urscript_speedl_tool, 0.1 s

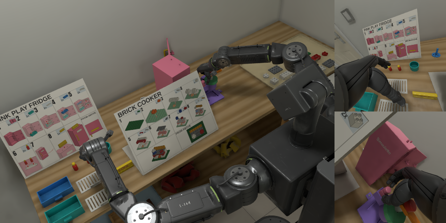R 66 1039 1235, -5 100 1, -81 -5 58, 30, tips 12 18 104, 20 60 105, 5 61 105, -8 34 55, -18 33 50. L -377 987 788, 16 94 31, 89 0 -45, 81, tips 13 11 103, 20 -89 104, 6 -90 105, -8 -33 59, -18 -33 52. Base. Camera 1178, -7 70 71, 99 10 0

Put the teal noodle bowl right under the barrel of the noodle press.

speedl(in_tool([0.001, 0.003, -0.070, 0.00, 0.00, 0.00]), a=5) # right
rq_move(159) # right
set_thumb([0.000, 0.000, 0.000]) # right
set_index([0.000, 0.000, 0.000]) # right
set_middle([0.000, 0.000, 0.000]) # right
set_ring([0.000, 0.000, 0.000]) # right
set_little([0.000, 0.000, 0.000]) # right
speedl(in_tool([-0.005, 0.000, 0.061, -0.01, 0.13, 0.00]), a=5) # left
rq_move(31) # left
set_thumb([0.000, -0.050, 0.000]) # left
set_index([0.000, 0.000, 0.000]) # left
set_middle([0.000, 0.050, 0.000]) # left
set_ring([0.000, 0.000, 0.000]) # left
set_little([0.000, 0.000, 0.000]) # left
set_base([0.000, 0.000, 0.00])
